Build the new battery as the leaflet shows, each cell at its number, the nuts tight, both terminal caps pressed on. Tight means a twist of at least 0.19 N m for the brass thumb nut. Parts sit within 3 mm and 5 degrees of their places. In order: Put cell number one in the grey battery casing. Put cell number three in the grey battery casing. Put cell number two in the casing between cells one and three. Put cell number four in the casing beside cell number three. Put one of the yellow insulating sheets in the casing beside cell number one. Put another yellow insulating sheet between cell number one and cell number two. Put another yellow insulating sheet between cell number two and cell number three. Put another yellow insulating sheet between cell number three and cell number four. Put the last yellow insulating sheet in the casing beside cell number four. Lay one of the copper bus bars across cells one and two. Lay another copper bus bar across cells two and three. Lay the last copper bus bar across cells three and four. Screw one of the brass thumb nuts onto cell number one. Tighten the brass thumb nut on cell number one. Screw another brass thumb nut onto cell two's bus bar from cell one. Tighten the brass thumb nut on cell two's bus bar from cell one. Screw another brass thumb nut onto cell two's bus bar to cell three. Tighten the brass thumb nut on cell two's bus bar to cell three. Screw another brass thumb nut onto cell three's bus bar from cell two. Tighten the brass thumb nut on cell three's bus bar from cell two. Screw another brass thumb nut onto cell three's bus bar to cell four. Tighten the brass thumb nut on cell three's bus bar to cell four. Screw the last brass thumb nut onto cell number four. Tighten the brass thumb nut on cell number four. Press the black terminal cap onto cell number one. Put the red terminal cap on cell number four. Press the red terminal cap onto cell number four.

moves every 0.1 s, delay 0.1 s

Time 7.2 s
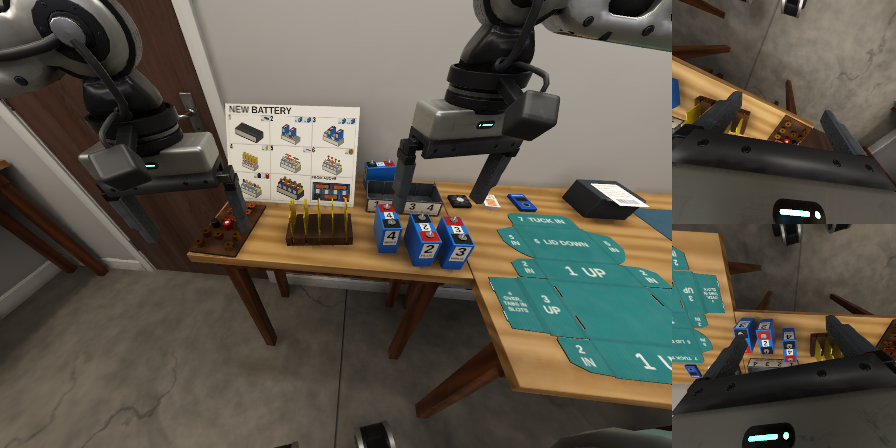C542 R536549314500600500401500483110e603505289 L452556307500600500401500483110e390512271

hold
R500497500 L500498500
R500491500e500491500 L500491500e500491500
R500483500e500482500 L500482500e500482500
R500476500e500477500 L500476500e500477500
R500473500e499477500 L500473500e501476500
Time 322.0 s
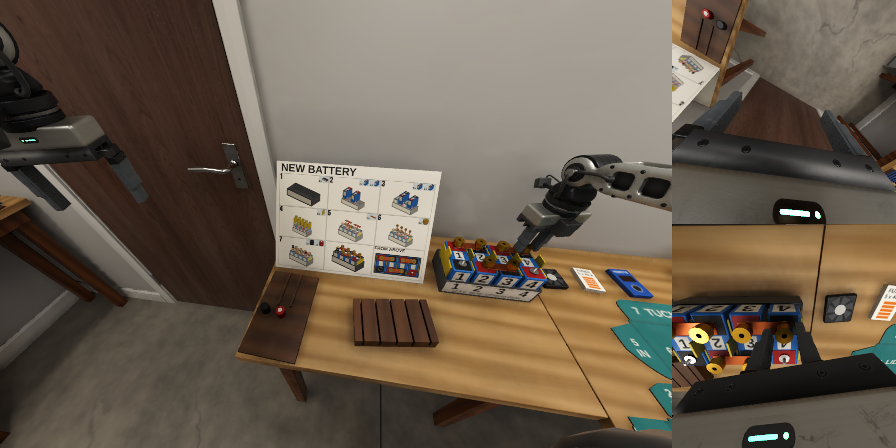C542 R620607344500600500598500519032e620532274 L402558327500600500401500483110e381516259

R501500500499440500500
R500499501500439500500
R500500500500439500500
R500500500500440500500
R500500500499440500500
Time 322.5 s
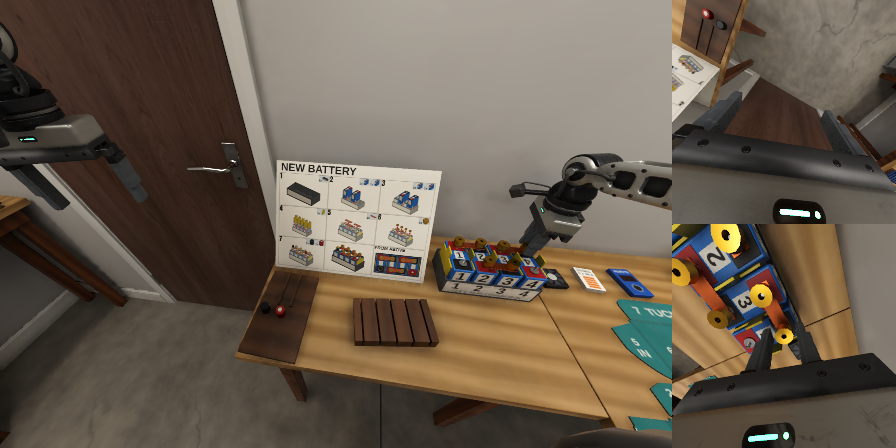C542 R620607344500600500526500596032e620532274 L402557327500600500401500483110e381516259

R500500500499440500500
R500500500500440501500e501499500
R500500499500440501500
R500500500500439500500
R500501500500443500500
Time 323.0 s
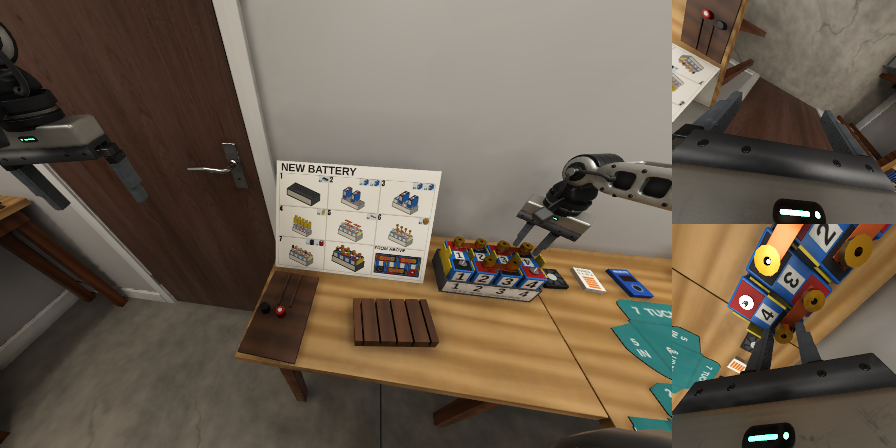C542 R620607344500600500426500567032e620532274 L402557327500600500401500483110e381516259

R500500500500464500500
hold
hold
R500500500500500500500
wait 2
R500500500500525500481
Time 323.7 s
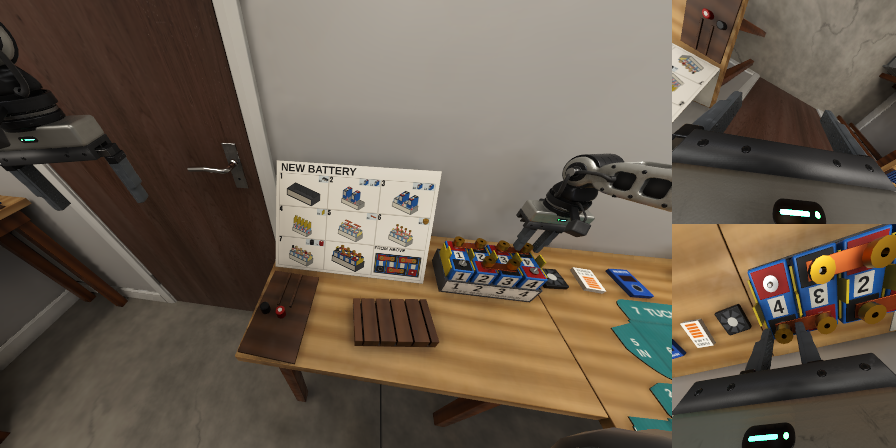C542 R620607344500600500402500518032e620533274 L402557327500600500401500483110e381516259

R500500500500550500500e499497502 Le500501500
R500500500500560500500
R500500500500560500500
R500500500500560500500
R500500500500560500500
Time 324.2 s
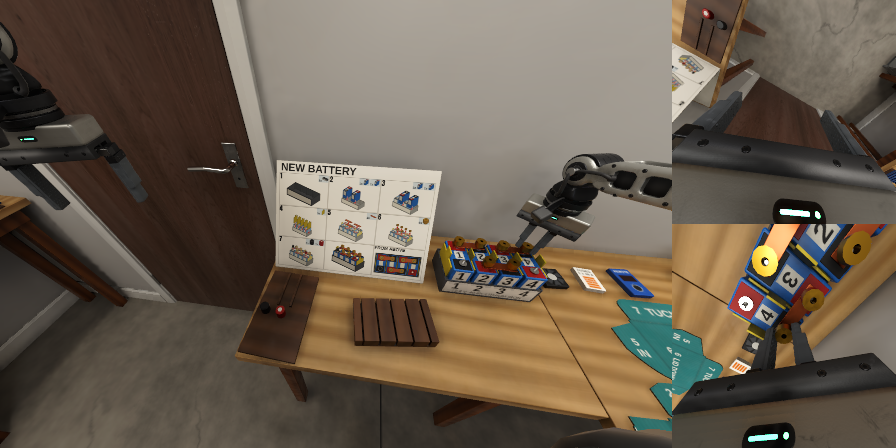C542 R620607344500600500445500583022e620532274 L402557327500600500401500483110e381516259

R500500500500560500500
R500500500500561500500e500498501
R500500500500561500500 Le500502501
R500500500500560500500
R500500500500560500500e500499500
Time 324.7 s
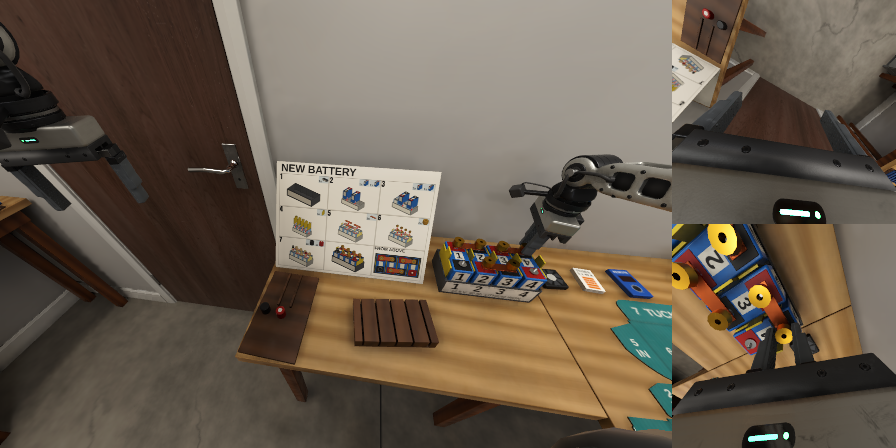C542 R620607344500600500550500586022e620532274 L402557327500600500401500484110e381516259

R500500500500560500500
R500500500500561500500
R500500500500561500500
R500500500500560500500
R500500500500560500500e499497501 Le500500499
